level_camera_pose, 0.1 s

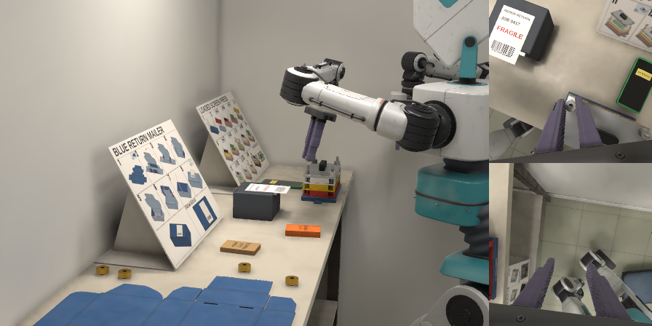R 513 413 2075, 0 100 0, 97 0 -22, 54. L 196 428 1978, -23 97 -7, -30 0 96, 17. Base. Camera 561, 0 22 97, 100 -1 0
R628603769500600500597500478054 L549607744477597493470500596017 B500500500

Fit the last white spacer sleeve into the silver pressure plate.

L549607745477597492470500596013
